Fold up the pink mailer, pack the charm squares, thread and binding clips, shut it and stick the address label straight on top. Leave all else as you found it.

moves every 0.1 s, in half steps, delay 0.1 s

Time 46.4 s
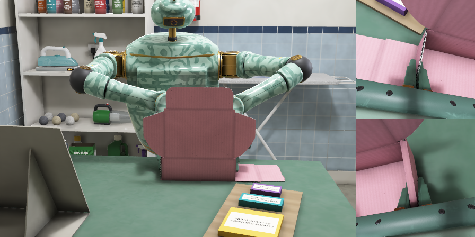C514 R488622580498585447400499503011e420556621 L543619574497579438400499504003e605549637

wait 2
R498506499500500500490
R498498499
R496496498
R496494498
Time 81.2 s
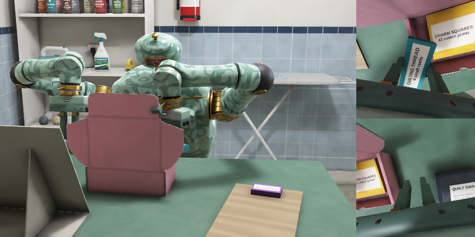C514 R418594569496597477401500517020e367553631 L489597557501600500416501554049e554547583

L398500512499462502500
L398498512497462501500
L397498514497462501500e403504510
L402498512499464502500e410526504
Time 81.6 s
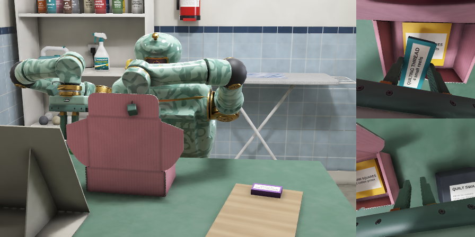C514 R418594569496597477401500517020e367553631 L468597559502600500404501529049e533545584

L439500507499478502500e444524500
L477502503
hold
hold
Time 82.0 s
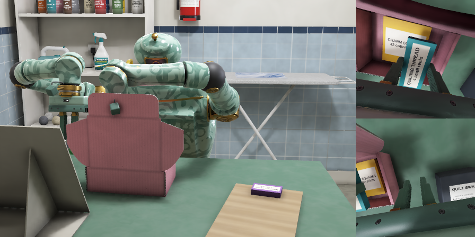C514 R418594569496597477401500517020e367553631 L457598560501600500401501516049e525548584

L497530492
L495560485
L499576487
L500572494
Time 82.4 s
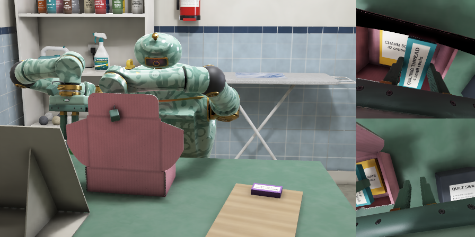C514 R418595569496597477401500517020e367553631 L457606558501600501401501516049e525554581

L500558500
L501540503
L501520503
hold
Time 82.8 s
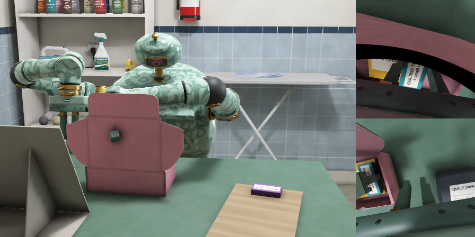C514 R418594569496597477401500517020e367553631 L457617557501600500401501516049e526559579

hold
hold
L499500502500500500516
L499494502
L499474502
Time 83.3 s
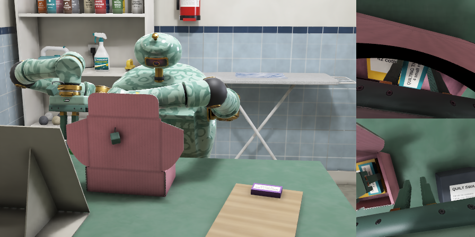C514 R418595569496597477401500517020e367553631 L457617558500600501401500516065e526559579

L503448503496500500500
L513424510477500503500
L527412513460504507500
L557428508465520505500
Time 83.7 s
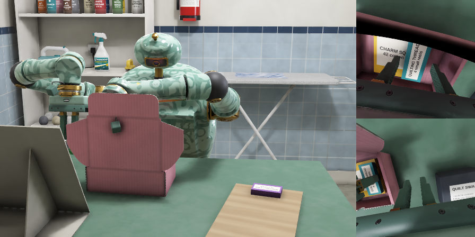C514 R418595569496597477401500517020e367553631 L458606559499599490401500516065e532548582

L584456500480538501500
L602484490495552496500
L607496486503556493503
L611502487506558490500
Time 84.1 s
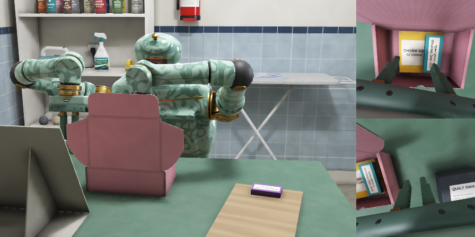C514 R418595569496597477401500517020e367553631 L476598558493597478410503544065e555549582

L611502487507558488500
L612502486507558488500
L610504485506558490500
L610506480508556490500
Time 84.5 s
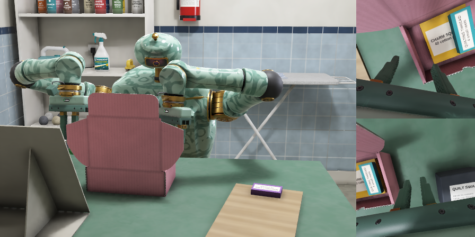C514 R418594569496597477401500517020e367553631 L499598556491598484436507577068e575558584

L609510476506554490500
L608512469506554490500
L607512466506552490500
L608512464506550490500
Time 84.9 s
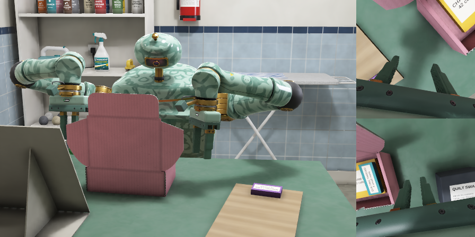C514 R418594569496597477401500517020e367553631 L522599550492599491472507596068e589566589

L608514464506550492503
L608514464506552492500
L608514464506552492500
L608514464506550490500
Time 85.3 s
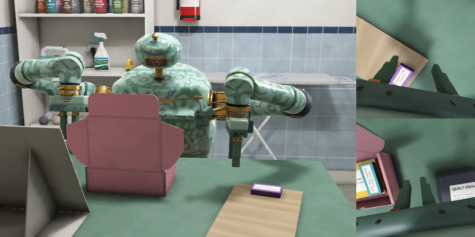C514 R418594569496597477401500517020e367553631 L544602543496600496509504600071e596572594

L601512466506548492500
L565508479502530494500
L526504494502512496500
hold
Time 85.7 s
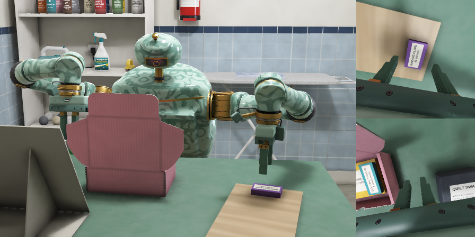C514 R418594569496597477401500517020e367553631 L561604537499600499535501594071e598575595

hold
L497526501500496500500
L496550500500492500500
L496556500
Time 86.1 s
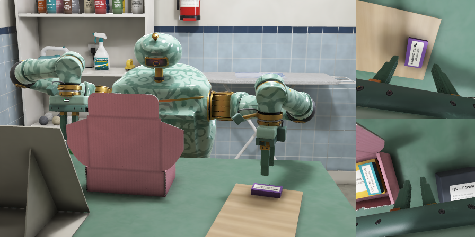C514 R418594569496597477401500517020e367553631 L560608537500600500534500594071e598577595

L497548501500496500500
L498540504
L499532502
L499520502
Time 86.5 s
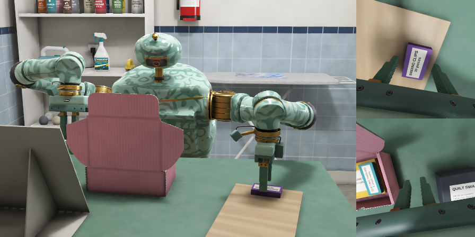C514 R418594569496597477401500517020e367553631 L560618537500600500531500595071e599582596

hold
hold
L502498501498500499472
L502498501
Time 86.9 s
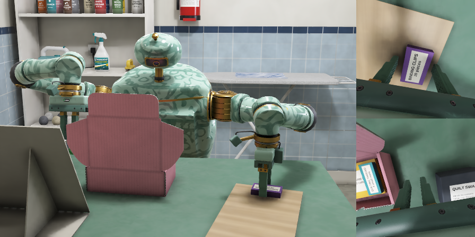C514 R418594569496597477401500517020e367553631 L560619537500600500531500595071e599582596

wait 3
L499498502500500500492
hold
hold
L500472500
